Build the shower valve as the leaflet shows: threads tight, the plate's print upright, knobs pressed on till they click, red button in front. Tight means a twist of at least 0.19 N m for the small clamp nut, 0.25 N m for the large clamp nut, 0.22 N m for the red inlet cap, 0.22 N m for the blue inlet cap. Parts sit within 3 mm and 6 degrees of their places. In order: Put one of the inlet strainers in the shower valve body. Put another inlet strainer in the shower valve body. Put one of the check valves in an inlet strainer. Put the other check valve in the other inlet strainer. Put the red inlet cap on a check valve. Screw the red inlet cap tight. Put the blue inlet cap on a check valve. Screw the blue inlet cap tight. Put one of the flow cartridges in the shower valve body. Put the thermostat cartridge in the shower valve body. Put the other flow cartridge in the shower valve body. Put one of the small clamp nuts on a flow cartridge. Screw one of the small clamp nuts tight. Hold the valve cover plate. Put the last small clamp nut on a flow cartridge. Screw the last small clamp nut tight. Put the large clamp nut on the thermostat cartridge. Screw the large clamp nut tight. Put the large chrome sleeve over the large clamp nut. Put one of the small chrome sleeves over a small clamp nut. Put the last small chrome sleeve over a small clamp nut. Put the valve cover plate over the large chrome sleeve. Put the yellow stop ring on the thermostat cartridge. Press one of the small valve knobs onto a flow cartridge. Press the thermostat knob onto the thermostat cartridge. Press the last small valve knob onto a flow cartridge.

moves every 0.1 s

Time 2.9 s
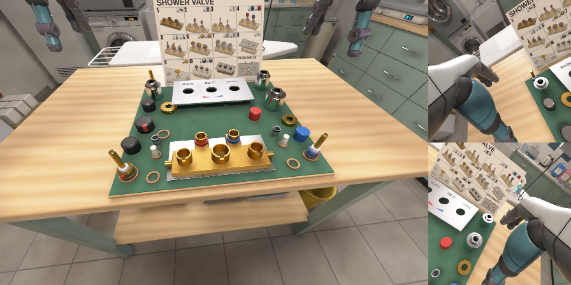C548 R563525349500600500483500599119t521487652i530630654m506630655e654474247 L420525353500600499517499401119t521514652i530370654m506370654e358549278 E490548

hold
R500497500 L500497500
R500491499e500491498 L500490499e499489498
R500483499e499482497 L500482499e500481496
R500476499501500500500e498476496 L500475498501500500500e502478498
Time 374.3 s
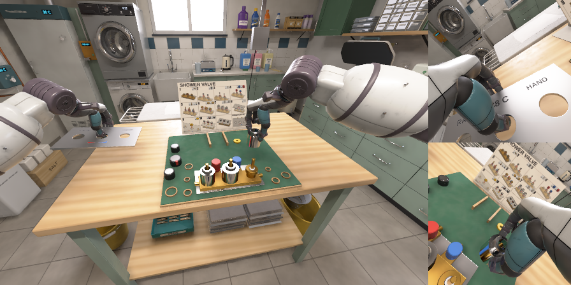C533 R539574381500600502461499592029t521524653i522592654m509555579e645545298 L380585403497598518517518403050t521477653i530407655m506407655e352571264 E490533

R491489452e511494488
R492491455e508492490
R494495464
R496499476499500500500
R498501488
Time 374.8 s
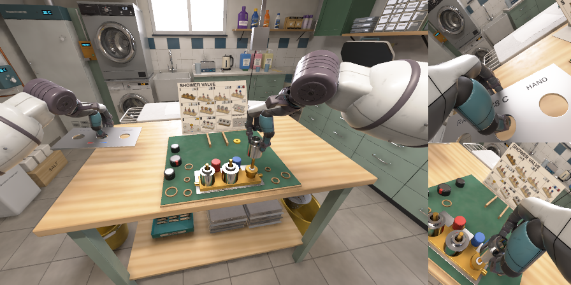C533 R535572362500600501462499593029t521524653i522592654m509555579e649543293 L380585403497598518517518403050t521477653i530407655m506407655e351571264 E490533

hold
hold
hold
R500509499
R501519499
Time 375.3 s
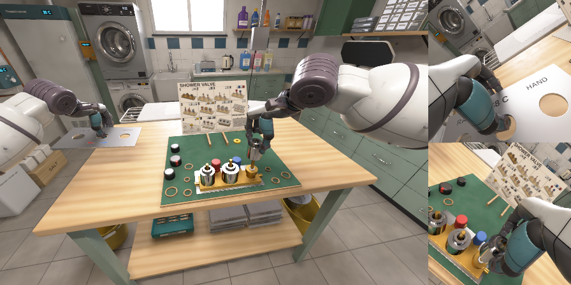C533 R535575362500600500462500593029t521524653i522592654m509555579e649544292 L380585403497598518517518403050t521477653i530407655m506407655e352571264 E490533

R501525500
R501524500
R501522500
R501519500
R500514499e501501498
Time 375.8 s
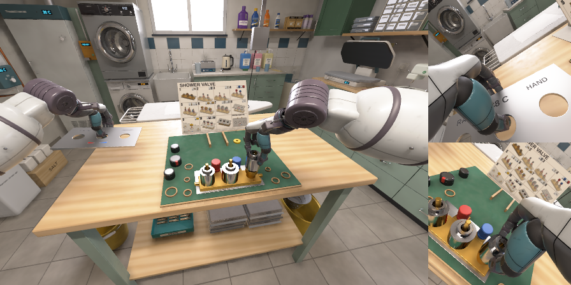C533 R536587362500600500462500593029t521524653i522592654m509555579e650548291 L380585403497598518517518403050t521477653i530407655m506407655e352571264 E490533

R500510499
R500511500
R500514500
R501516499
R501516499
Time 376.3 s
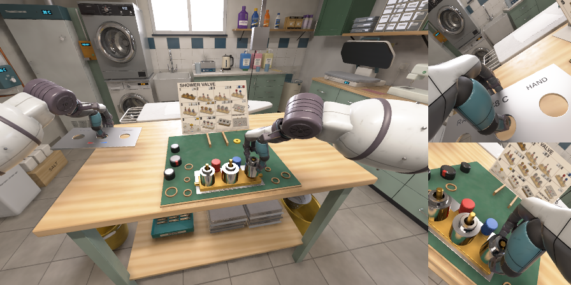C533 R536594362500600501462500593029t521524653i522592654m509555579e651550290 L380585403497598518517518403050t521477653i530407655m506407655e352571264 E490533

R500513499
R500510499
R500505499
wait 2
R501501500
Rt501512498i502487498
Rt500504500i500496500
Rt500499500i500501500
hold
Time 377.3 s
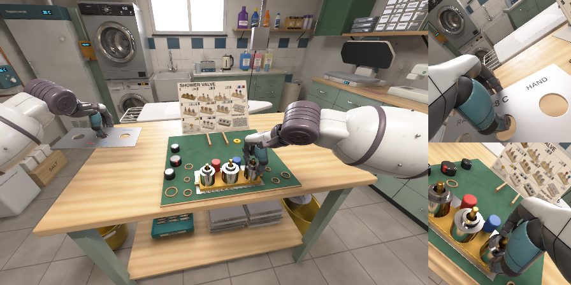C533 R536598362500600501462499593031t521523653i521594655m509555579e651552289 L380585403497598518517518403050t521477653i530407655m506407655e352571264 E490533

Rt500499500
Rt500499500i500501500
Rt500497500i500503500
Rt500493500i500507500m500499504
Rt500493500i500507500m500498508
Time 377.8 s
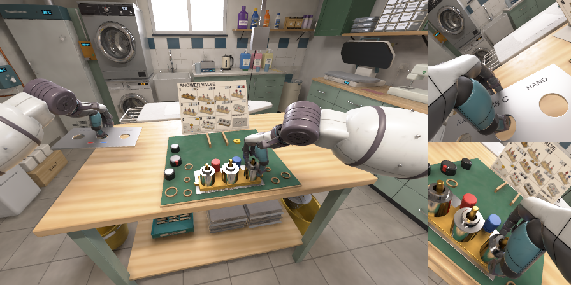C533 R536598362500600501462499593038t521518653i522599655m509555581e651552289 L380585403497598518517518403050t521477653i530407655m506407655e352571264 E490533

Ri500504500m500499511
hold
Rm500501506
R500498500 L502499500
R501488502500501500500m500500502 L512499504
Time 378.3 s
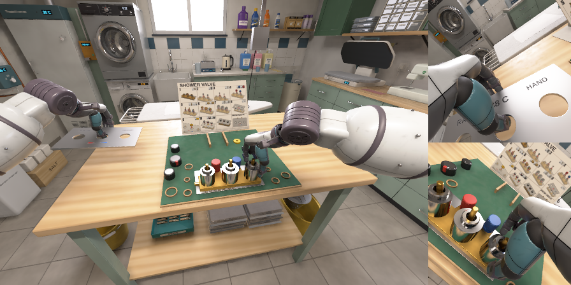C533 R536597362500600500462500593043t521514653i522602655m509554592e651552289 L381585403497598518517518403050t521477653i530407655m506407655e352571264 E490533

R503477506m500500501 L523500508
R509472518500502500500m500500501 L534500512499500499500
R516472531500504500500e496488506 L540501514
R521476541500505500500 L543501515
R523481546500504500500 L542502515500500499500e519503522
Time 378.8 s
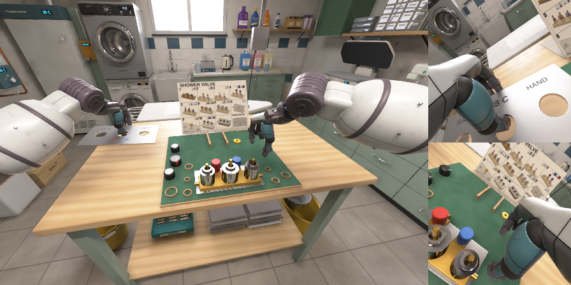C533 R543583377500600500468500595043t521514653i522602655m509554593e650547292 L401586410498598517517517403050t521477653i530407655m506407655e360573275 E490533

R523487548500504500500 L542501515e520501523
R523490549500504500500 L542502515e522502523
R524493550501504499500 L543502515499500499500e524502523
R525495550501505499500 L542502514e524502522
R525498549501505500500 L542502514500500499500e525502522
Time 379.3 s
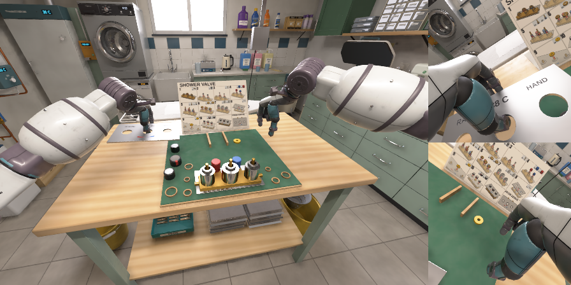C533 R556578404500600499476501597043t521514653i522602655m509554593e644545299 L424588419500598517518517403050t521477653i530407655m506407655e372574287 E490533

R524499549501504500500 L542503514e526502521
R524500548502504499500 L542502515500500499500e527500521
R522503544502504499500 L542503515e529500521
R517505533501503499500 L542503515e530500520
R511506522501503500500 L542503514500501499500e529499519
